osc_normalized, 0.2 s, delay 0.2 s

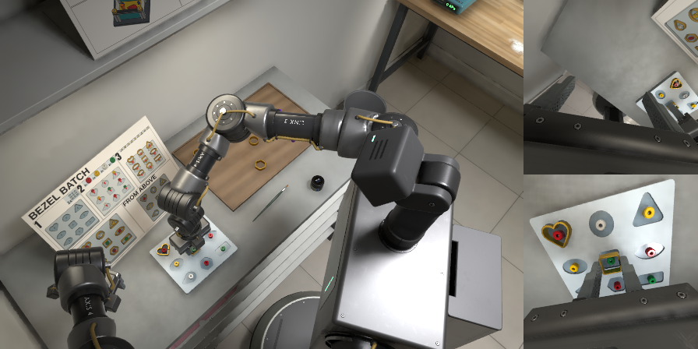R 501 -67 41, 0 0 -100, -49 -87 0, 31. L 603 192 191, 0 0 -100, 0 -100 0, 110. Base. Camera 223 358 1267, 11 -51 -86, -96 -27 4

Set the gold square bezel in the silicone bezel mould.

[0.000, -0.004, -0.034, 0.000, 0.000, 0.000, 0.53, 0.000, 0.000, 0.000, 0.000, 0.000, 0.000, -1.00, 0.000, 0.000, 0.000]
